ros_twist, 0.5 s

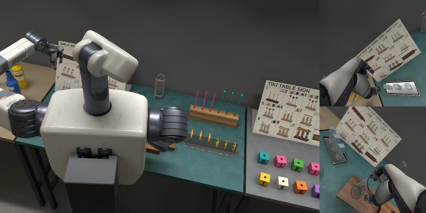R 475 72 164, 0 0 -100, 99 -13 0, 51, tips 15 12 125, 24 78 126, 7 77 125, -11 42 56, -22 42 51. L 650 303 313, 0 0 -100, -97 25 0, 27, tips 15 -18 124, 15 -76 126, 6 -43 75, -10 -40 66, -21 -39 59. Base. Camera -574 -132 1281, 70 -5 -71, 0 -100 7

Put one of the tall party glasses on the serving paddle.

right_twist: {linear: {x: 0.000, y: 0.001, z: -0.026}, angular: {x: 0.00, y: 0.00, z: 0.00}}
right_gripper: {position: 0.036}
right_thumb: {thumb_x: 0.000, thumb_y: 0.000, thumb_z: 0.000}
right_index: {index_x: 0.000, index_y: 0.000, index_z: 0.000}
right_middle: {middle_x: 0.000, middle_y: 0.000, middle_z: 0.000}
right_ring: {ring_x: 0.000, ring_y: 0.000, ring_z: 0.000}
right_little: {little_x: 0.000, little_y: 0.000, little_z: 0.000}
left_twist: {linear: {x: 0.000, y: 0.000, z: 0.000}, angular: {x: 0.00, y: 0.00, z: 0.00}}
left_gripper: {position: 0.026}
left_thumb: {thumb_x: 0.000, thumb_y: 0.000, thumb_z: 0.000}
left_index: {index_x: 0.000, index_y: 0.000, index_z: 0.000}
left_middle: {middle_x: 0.000, middle_y: 0.000, middle_z: 0.000}
left_ring: {ring_x: 0.000, ring_y: 0.000, ring_z: 0.000}
left_little: {little_x: 0.000, little_y: 0.000, little_z: 0.000}
cmd_vel: {linear: {x: 0.000, y: 0.000}, angular: {z: 0.000}}
